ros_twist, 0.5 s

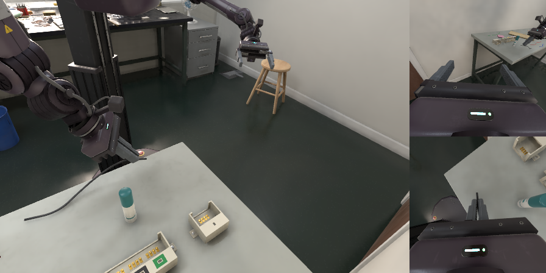R 236 -407 77, 48 29 -83, 35 -93 -12, 4. L 502 97 161, 23 -95 -23, -97 -24 3, 110. Base. Camera 466 -777 483, -12 77 -63, 98 21 7

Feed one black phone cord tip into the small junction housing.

right_twist: {linear: {x: 0.127, y: 0.071, z: 0.095}, angular: {x: 0.91, y: 0.47, z: -1.14}}
right_gripper: {position: 0.000}
left_twist: {linear: {x: 0.000, y: 0.001, z: 0.000}, angular: {x: 0.00, y: 0.00, z: 0.00}}
left_gripper: {position: 0.110}
cmd_vel: {linear: {x: 0.000, y: 0.000}, angular: {z: 0.000}}
